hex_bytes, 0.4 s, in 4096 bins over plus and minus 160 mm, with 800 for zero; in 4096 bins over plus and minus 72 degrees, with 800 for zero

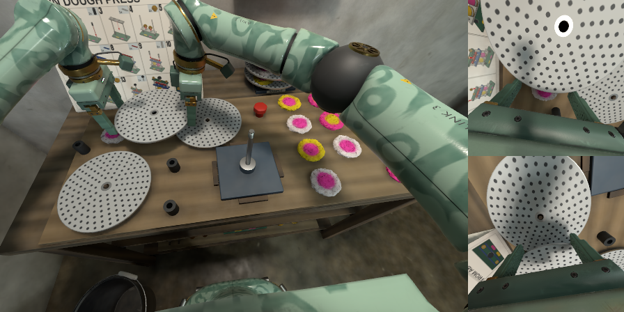R -118 350 391, -17 99 -2, 14 0 -99, 91. L -318 352 363, -2 100 0, 14 0 -99, 92. Base. Head -7 56. Camera 428, 0 83 56, 100 0 0

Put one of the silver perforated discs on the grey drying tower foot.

A629F15188008008002C0AD99EC5938008008002B1800800800800800
